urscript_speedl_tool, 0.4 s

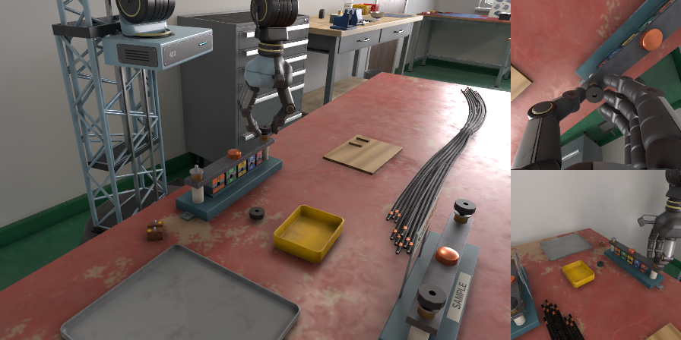R 31 356 926, -5 100 -1, -98 -5 -18, 28, tips 0 -28 176, 30 22 178, 0 23 178, -30 21 178. Camera 477, 1 47 88, 100 -3 0

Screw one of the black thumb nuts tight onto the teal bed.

speedl(in_tool([0.002, 0.000, 0.001, 0.01, -0.01, 0.16]), a=5)
rq_move(204)
set_thumb([0.000, -0.017, 0.002])
set_index([0.000, 0.003, 0.001])
set_middle([0.000, 0.012, 0.002])
set_ring([0.000, 0.003, 0.001])
